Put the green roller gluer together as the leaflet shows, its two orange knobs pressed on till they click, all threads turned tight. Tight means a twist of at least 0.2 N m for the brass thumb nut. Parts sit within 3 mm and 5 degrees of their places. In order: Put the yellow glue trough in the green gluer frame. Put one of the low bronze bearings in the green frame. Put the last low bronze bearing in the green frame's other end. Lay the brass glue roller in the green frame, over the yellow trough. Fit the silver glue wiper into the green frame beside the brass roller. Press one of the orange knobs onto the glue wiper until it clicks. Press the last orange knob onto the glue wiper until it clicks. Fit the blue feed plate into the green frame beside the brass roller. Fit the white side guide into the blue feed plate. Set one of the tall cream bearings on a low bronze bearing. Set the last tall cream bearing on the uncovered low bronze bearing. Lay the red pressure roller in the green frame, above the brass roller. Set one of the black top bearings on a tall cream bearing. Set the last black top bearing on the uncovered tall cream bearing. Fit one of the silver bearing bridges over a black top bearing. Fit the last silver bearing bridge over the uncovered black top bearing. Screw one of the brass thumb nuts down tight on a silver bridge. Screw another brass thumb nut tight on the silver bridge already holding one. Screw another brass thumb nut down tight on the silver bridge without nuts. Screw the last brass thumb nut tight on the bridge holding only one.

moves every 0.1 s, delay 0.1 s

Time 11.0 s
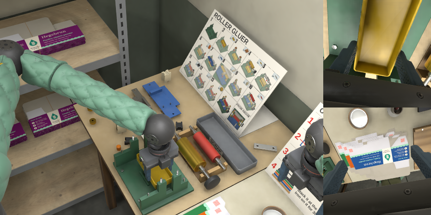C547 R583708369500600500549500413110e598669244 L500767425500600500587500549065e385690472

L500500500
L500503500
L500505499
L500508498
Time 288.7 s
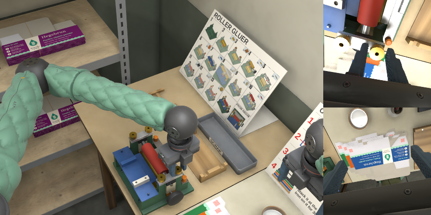C547 R583708369500600500549500413110e598669244 L514749415500600500584500554031e402707472

L499499499
hold
hold
L499499499501523500500e505497500
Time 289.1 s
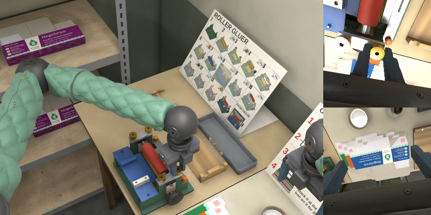C547 R583708369500600500549500413110e598669244 L514749415500600500584500554023e402707472

L499499499501546500500
L499499499500555500500
L499499499500556500500
L499499499500558500500
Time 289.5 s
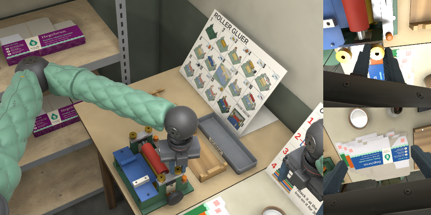C547 R583709369500600500549500413110e598669244 L514749415500600500600500506023e402705472

L499498499500557500500e505498500
L499498499500558500500
L499498499500558500500
L499498499500557500500
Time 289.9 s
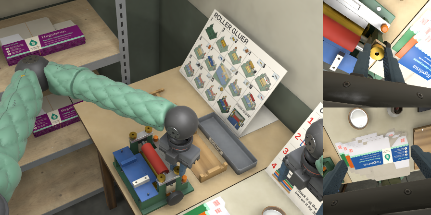C547 R583709369500600500549500413110e598669244 L514749415500600500571500430023e402704473

L499498499500557500500e505498500
L499498499500556500500
L499498499500557500500
L499498499500558500500
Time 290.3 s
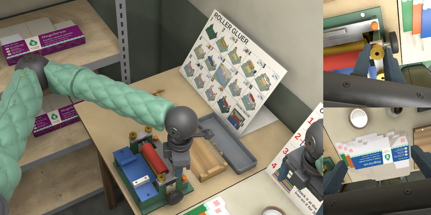C547 R583708369500600500549500413110e598669244 L514749415500600500498500400023e402704473

L499498499500558500500
L499498499500558500500e505498500
L499498499500557500500
L499498499500557500500
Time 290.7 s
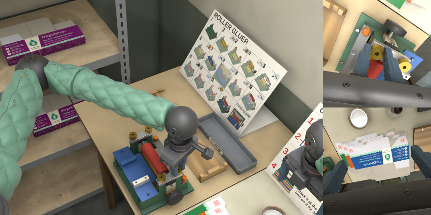C547 R583708369500600500549500413110e598669244 L514749415500600500424500435023e403703473

L499498499500557500500
L499498499500557500500
L499498499500557500500e502498501
L499498499500558500500
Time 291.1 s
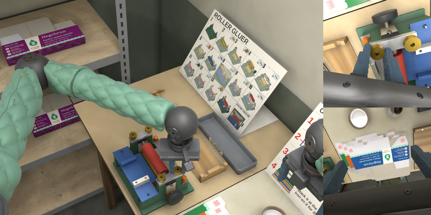C547 R583709369500600500549500413110e598669244 L514749415500600500401500510023e403703473

L499498499500558500500
L499498499500559500500
L499498499500559500500e505498500
L499498499501557500500
